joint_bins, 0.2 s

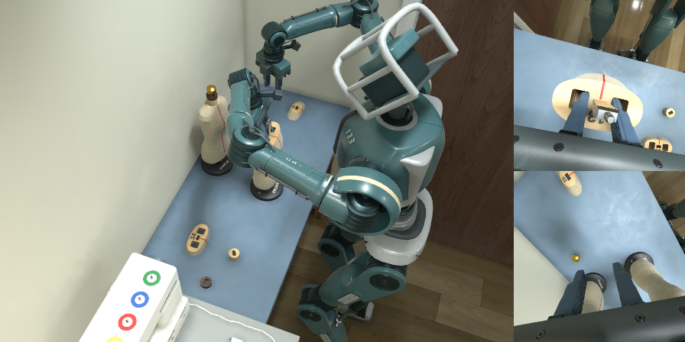R joints 98 61 -97 107 94 -90 -19, 440 -290 291, 0 -1 -100, -91 42 0, 38. L joints 97 -7 -105 65 -54 88 -113, 390 -100 274, -40 0 -92, 0 100 0, 29. Torso joints 426. Base. Camera 14 1032 1567, 21 -59 -78, -94 -34 0

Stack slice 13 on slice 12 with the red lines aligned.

128 128 128 128 128 128 128 87 128 128 128 128 128 128 128 102 128 128 128 128
